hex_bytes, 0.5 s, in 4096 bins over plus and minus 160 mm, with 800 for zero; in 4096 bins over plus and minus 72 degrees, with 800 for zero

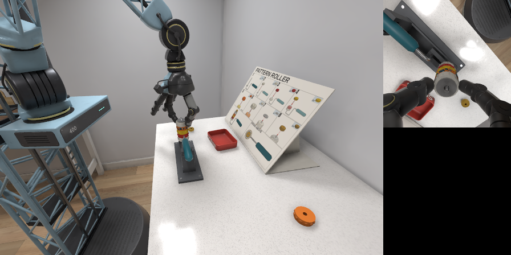R -55 270 582, 0 100 0, -78 0 63, 39, tips 0 -33 175, 30 122 160, 0 29 178, -30 118 163. Base. Camera 404, -3 47 88, 100 6 0

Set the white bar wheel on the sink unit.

7FD806765800800800D938008177FD8007718688007E37F5800796858800800800
